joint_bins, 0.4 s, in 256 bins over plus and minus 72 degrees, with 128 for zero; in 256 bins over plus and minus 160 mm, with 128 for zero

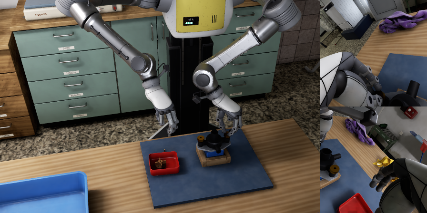R joints 95 70 -112 109 -118 30 -124, 591 -230 199, 0 0 -100, 92 39 0, 59, tips 12 13 134, 26 88 135, 7 89 135, -11 43 71. L joints 98 18 -112 101 76 -85 162, 602 1 141, 0 -1 -100, -54 -84 0, 7, tips 17 -39 134, 26 -62 135, 7 -62 135, -11 -43 71. Torso joints 742. Base. Camera 1642 -366 1061, -80 9 -59, 13 99 -3

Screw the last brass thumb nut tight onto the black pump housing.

128 128 128 127 128 128 128 146 128 128 128 128 128 128 128 128 128 128 128 128 130 140 112 148 81 157 96 18 128 128 128 128 128 128 128 128 128 128 128 128 128 128 128 128
